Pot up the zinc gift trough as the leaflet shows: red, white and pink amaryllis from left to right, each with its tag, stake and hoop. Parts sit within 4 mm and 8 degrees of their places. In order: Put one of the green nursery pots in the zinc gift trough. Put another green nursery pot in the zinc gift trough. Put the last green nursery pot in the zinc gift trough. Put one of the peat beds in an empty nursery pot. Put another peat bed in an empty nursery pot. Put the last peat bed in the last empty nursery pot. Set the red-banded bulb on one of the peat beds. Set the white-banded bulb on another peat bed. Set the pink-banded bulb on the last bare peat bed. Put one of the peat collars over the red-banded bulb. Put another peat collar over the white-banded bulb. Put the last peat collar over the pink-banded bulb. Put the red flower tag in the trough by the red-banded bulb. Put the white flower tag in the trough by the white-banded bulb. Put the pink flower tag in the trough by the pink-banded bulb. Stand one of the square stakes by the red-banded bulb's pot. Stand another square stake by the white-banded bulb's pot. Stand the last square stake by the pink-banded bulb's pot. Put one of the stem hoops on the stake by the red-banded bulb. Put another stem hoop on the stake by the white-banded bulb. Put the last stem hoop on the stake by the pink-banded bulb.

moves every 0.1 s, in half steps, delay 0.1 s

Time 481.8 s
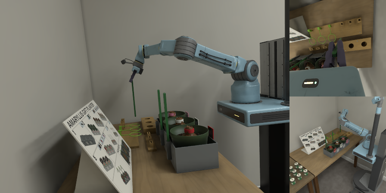C508 R483515546450586494492502600008e559478482

R563488419501500499500
R561488420
R563490419e565494419
R561492420e566502424
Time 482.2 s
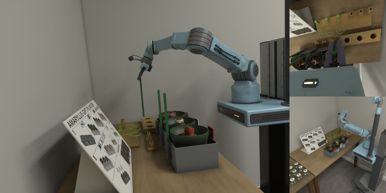C508 R496513529450586495492502600008e572474464

R558498423503498500500
R552502433
R540508447
R525512466
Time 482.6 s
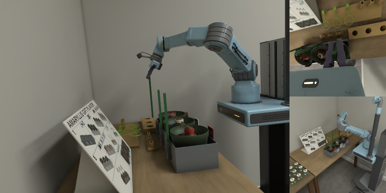C508 R508512513450586495491500600008e585475451

R514512480
R504508493
R501504499
hold
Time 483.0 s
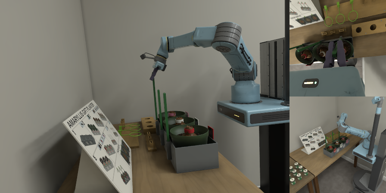C508 R511515509450587495491500600008e588477449

hold
R499508499
R499516499500502500500
R499520499
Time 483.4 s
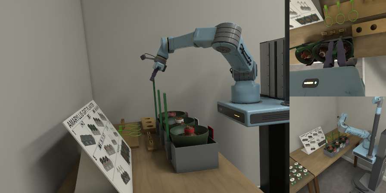C508 R511516509450587496492500600008e587478448

R500518500
R500510500
R500504500
hold
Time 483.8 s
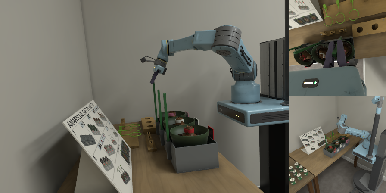C508 R511519509450587496492500600008e587480448

hold
R501508501
R501518501
R500536500499500499500
R499550499
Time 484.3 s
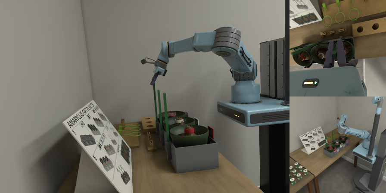C508 R511523509450587495492501600008e586482447

R500552500500500497500e487542493
R501546501e490538493
R500534500
R500522500500500500514
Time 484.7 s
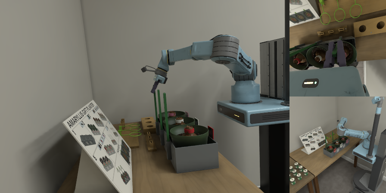C508 R511533509451587495492501600008e584490446

R500512500
hold
hold
hold
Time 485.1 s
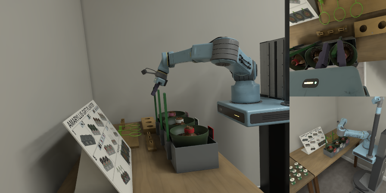C508 R511535509451587495492501600022e584491446

hold
hold
hold
hold
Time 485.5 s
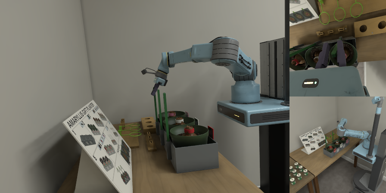C508 R511535509451587495492501600022e584491446

hold
hold
hold
hold
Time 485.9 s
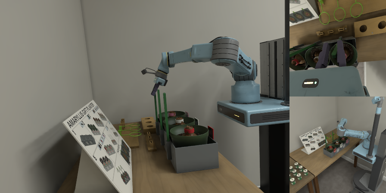C508 R511535509451587495492501600022e584491446

hold
hold
hold
hold
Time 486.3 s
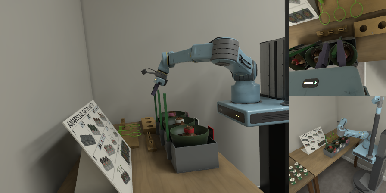C508 R511535509451587495492501600022e584491446

hold
hold
hold
hold
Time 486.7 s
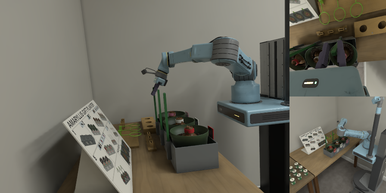C508 R511535509451587495492501600022e584491446

hold
Re503484503
Re510450510
Re514428517
R501500501e514424522
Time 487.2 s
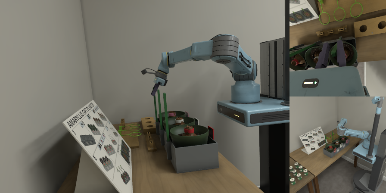C508 R511535509451587495492501600022e586482448

Re513428527
Re513428530
Re512428534
R500500500e510432538
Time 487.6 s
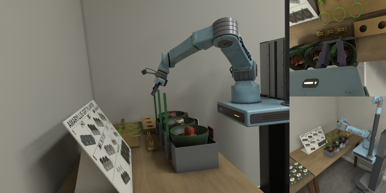C508 R511535509451587495492501600022e588466454

Re509436542
Re509436548
Re508440549
Re505446552
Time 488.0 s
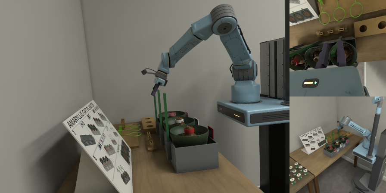C508 R511535509451587495492501600022e590452464

Re505448555
R501500501e504452557
Re502456555
Re502462555
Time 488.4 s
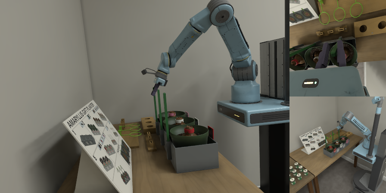C508 R511535509451587495492501600022e591444473

Re501466557
R500500500e499470555
Re498474554
Re498478551
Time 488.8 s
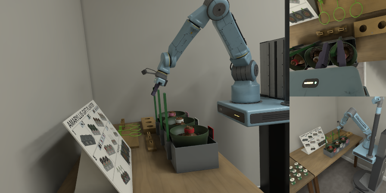C508 R511535509451587495492501600022e592437485

Re498480548
Re496484547
R500502500500500497500e496488544
Re498490540
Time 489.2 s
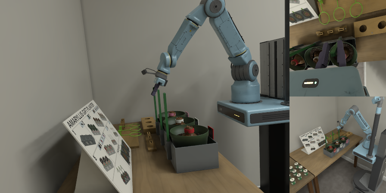C508 R511535509451587495492501600022e591432498

R500500500500500500500e498490537
Re499492533
hold
hold
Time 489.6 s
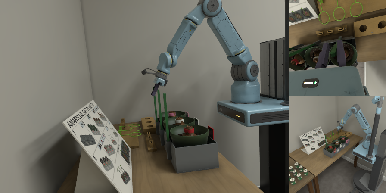C508 R511535509451587496492501600022e591430504

hold
R501492504500500503500
R506480508499500504500
R516460507
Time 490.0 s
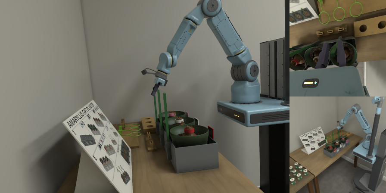C508 R511533510450587496492500600022e592429506

R520444503
R511438497501500499500
R496444496501500496510
R469470486500500494500
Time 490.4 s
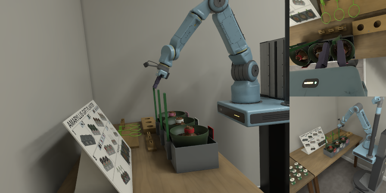C508 R514521510450587495492501600022e602425500

R445500477501500493500
R426528470503500491500
R418546464500500492500
R418558464500500492500
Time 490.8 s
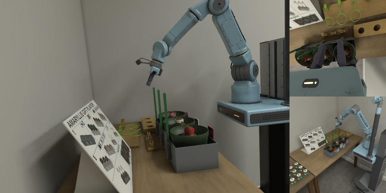C508 R504521506455589496492500600032e594432493

R422562468500500492500
R425566468500498492500e423580478
R425570468500498492500e426586484
R427574468501500490500e429592487
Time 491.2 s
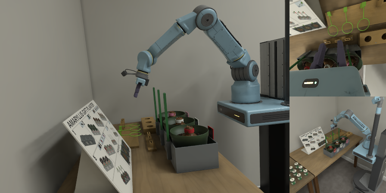C508 R484537498462593496491501600032e572454485

R432578470501500490500e433598491
R440582475501500493500
R450586479500498494500
R463580483498498493500
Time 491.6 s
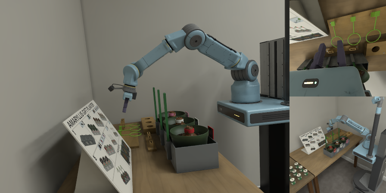C508 R470554492469595497492500600032e559475484

R477568492500500494500
R490548496500500497500
R496530499
R497512500499500499500
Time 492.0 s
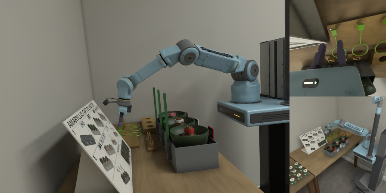C508 R466567490473596497491501600032e554486485

R500504500
hold
hold
R499508501500500506500
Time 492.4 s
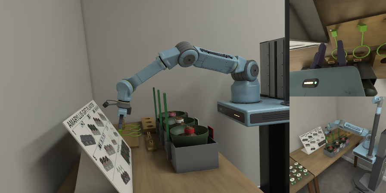C508 R466568490474596497491501600032e554487485

R496520501500500511500
R493536502500502520500
R492548503499502527500
R487550502500502520500
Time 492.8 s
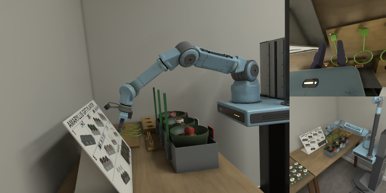C508 R465576490461592497492500600032e554487484

R483544497500502508500
R486534492500500503500
R493522493
R496510496
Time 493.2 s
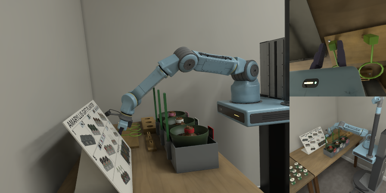C508 R462583489457590497493500600032e553494484

hold
hold
R500498500500500500468
hold
